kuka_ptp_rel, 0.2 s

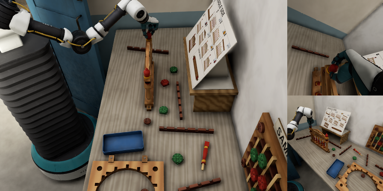R joints 45 12 73 23 -85 -23, 638 -285 242, 0 -1 -100, 93 37 -1, 25, tips 15 25 124, 24 65 126, 7 65 125, -10 41 59, -21 40 53. Torso joints 448. Base. Camera 12 -1303 1024, 33 60 -73, 84 -54 -6

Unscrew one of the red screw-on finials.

PTP_REL {A1 5.51, A2 1.96, A3 -9.20, A4 9.94, A5 -4.15, A6 -18.69}
GRIP(10.2)
SET_ring({ring_x 0.1, ring_y 0.2, ring_z -1.5})
